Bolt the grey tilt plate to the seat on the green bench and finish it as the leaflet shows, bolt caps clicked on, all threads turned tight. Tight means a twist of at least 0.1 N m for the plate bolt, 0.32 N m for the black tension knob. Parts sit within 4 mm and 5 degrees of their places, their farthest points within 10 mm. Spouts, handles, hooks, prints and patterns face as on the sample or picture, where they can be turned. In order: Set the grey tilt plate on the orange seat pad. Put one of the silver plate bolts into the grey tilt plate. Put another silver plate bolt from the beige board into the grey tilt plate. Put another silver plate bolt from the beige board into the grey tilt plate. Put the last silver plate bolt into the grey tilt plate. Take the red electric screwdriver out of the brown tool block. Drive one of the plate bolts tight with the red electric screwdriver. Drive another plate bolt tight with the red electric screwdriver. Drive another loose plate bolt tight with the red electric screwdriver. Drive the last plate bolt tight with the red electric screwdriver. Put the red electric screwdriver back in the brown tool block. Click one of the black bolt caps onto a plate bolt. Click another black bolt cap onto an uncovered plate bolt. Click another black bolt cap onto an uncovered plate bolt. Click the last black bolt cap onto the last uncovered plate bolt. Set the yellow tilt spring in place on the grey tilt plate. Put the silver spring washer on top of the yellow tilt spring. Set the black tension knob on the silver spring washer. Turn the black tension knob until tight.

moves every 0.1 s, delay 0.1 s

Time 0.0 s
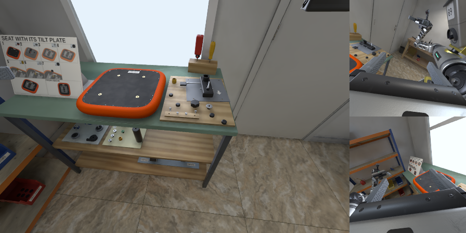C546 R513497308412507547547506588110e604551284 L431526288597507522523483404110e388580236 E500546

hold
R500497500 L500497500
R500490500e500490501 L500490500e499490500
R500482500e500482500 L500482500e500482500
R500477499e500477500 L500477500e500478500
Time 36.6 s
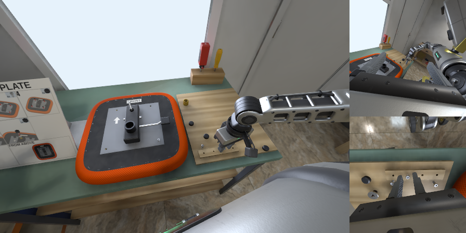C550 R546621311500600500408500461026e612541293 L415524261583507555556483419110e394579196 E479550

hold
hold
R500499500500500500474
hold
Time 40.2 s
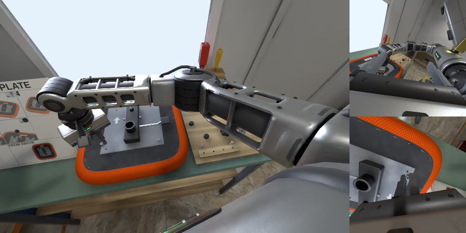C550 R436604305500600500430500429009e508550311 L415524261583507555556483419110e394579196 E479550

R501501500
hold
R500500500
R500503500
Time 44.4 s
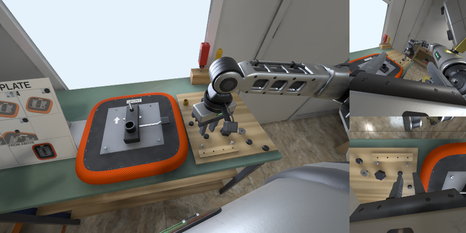C550 R528598315500600500408500460026e597544309 L415524261583507555556482419110e394579196 E479550

R548516505500506499500
R546519504500506499500
R540523504500506500500
R532526504500506500500
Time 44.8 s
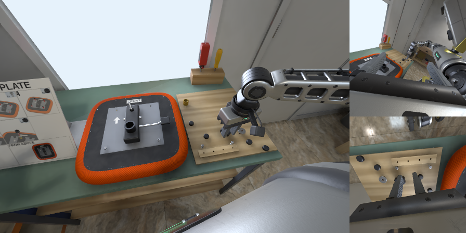C550 R550607317500600500405500470026e615534289 L415524261583507555556483419110e394579196 E479550

R520525502500505500500
R510520501500504500500
R504513501
R500506500
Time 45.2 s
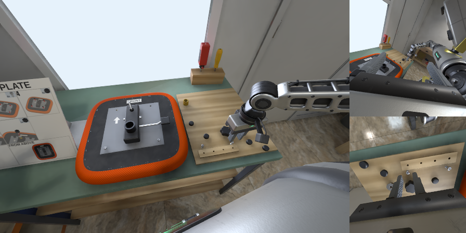C550 R556615318500600500403500475026e616533287 L415524261583507555556483419110e394579196 E479550

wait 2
R500500500
hold
R500502500
R500509500
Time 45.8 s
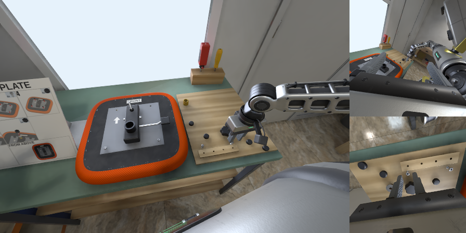C550 R556616318500600500403500475026e616533287 L415524261583507555556483419110e394579196 E479550

R500516500
R499514500
R499507500
hold
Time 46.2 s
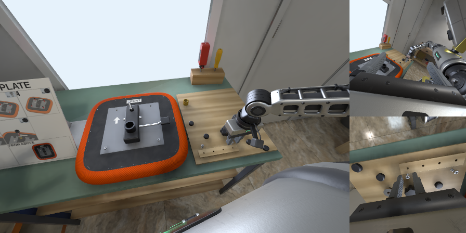C550 R556621318500600500403500475026e615536289 L415524261583507555556483419110e394579196 E479550

hold
hold
R500500500500500500474
hold
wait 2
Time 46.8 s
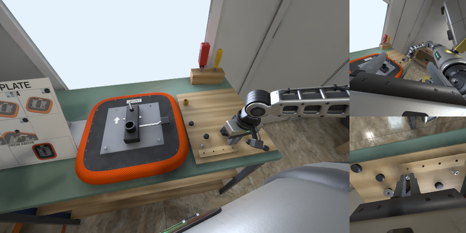C550 R556621318500600500403500476010e615536289 L415524261583507555556483419110e394579196 E479550

R500496500
R500489500
R498480501
R494474503
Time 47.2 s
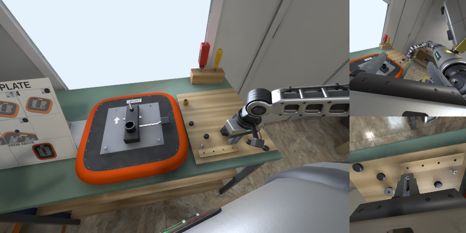C550 R556618317500600500403500476009e615534288 L415524261583507555556483419110e394579196 E479550

R486471507
R475470513500499500500
R465472517e481513529
R461476519e474514535
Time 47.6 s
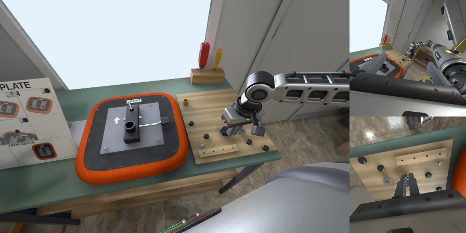C550 R550607321500600500403500475009e613535291 L415524261583507555556483419110e394579197 E479550

R459481521e468514537
R458485521500499500500
R457488521
R456490522
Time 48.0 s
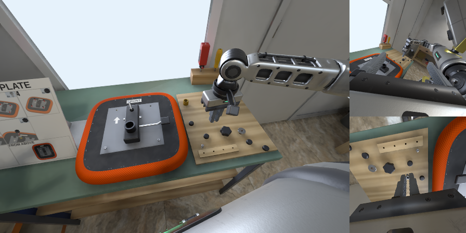C550 R532598329500600500403500474009e600541307 L415524261583507556556483419110e394579196 E479550

R456492522
R456494522500499500500
R456496522
R455497522
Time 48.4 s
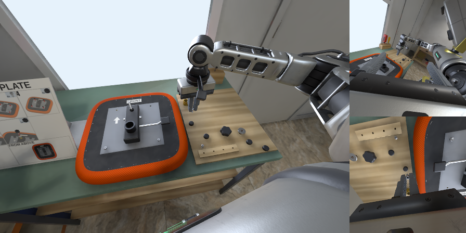C550 R512594339500600500404500473009e581545319 L415524261583507556556483419110e394579196 E479550

R456499522
R456501522501499501500e455497511
R456504522
R456506523
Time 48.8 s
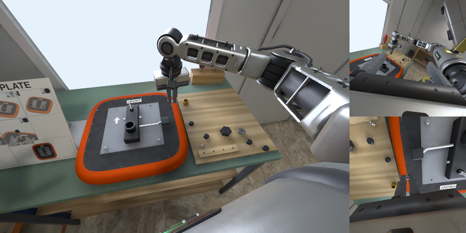C550 R493594348500600499404500473009e561545325 L415524261583507556556483419110e394579196 E479550

R458510522500499500500
R462514519
R472517515
R483518510501499501500
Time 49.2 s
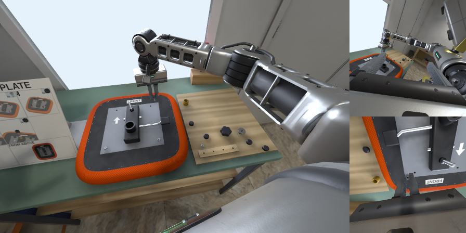C550 R474598357501600499404500472009e539545325 L415524261583507556556482419110e394579196 E479550

R493516505
R498510502
R500504501
hold
